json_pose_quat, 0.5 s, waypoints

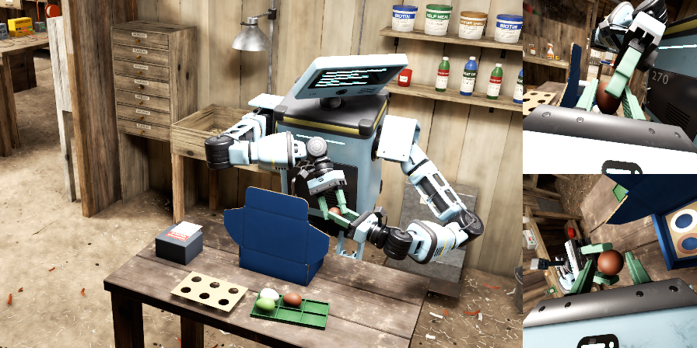R 370 139 237, 41 49 -77, -13 -80 -58, 55. L 373 141 241, -17 -97 17, -98 18 0, 42. Base. Camera 1866 527 1032, -84 -36 -40, -41 91 4
{"right": {"position": [0.370, 0.139, 0.237], "rotation": [0.288, -0.932, 0.128, -0.180], "gripper": 0.055}, "left": {"position": [0.373, 0.141, 0.241], "rotation": [0.589, 0.414, -0.492, 0.490], "gripper": 0.042}, "base": [0.000, 0.000, 0.000]}

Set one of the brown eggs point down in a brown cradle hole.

{"right": {"position": [0.372, 0.141, 0.234], "rotation": [0.292, -0.930, 0.128, -0.181], "gripper": 0.048}, "left": {"gripper": 0.039}}
